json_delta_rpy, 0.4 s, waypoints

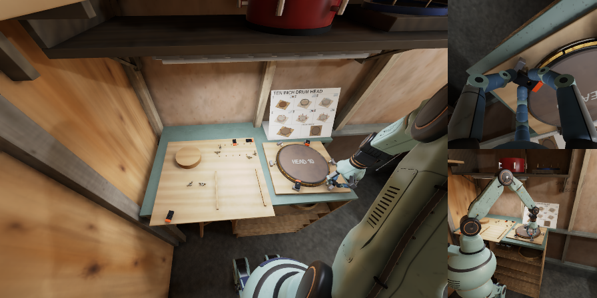R 332 -340 79, 0 1 -100, 89 45 0, 22, tips 0 -18 146, 16 9 146, -18 10 146. Base. Head -5 50. Camera 49 203 707, 64 -6 -77, -9 -100 0

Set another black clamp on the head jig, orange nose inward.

{"arm": {"position": {"x": 1.0, "y": -0.4, "z": -15.9}, "rotation": {"roll": -0.5, "pitch": -0.4, "yaw": 1.0}, "grip": 0.05, "thumb": {"thumb_x": 0.0, "thumb_y": 3.5, "thumb_z": -1.4}, "index": {"index_x": -7.0, "index_y": -2.0, "index_z": -2.0}, "middle": {"middle_x": 6.3, "middle_y": -2.6, "middle_z": -2.4}}, "base": {"forward": 0.0, "left": -0.2, "turn_left": 0.0}, "head": {"pan": 0.1, "tilt": 0.0}}
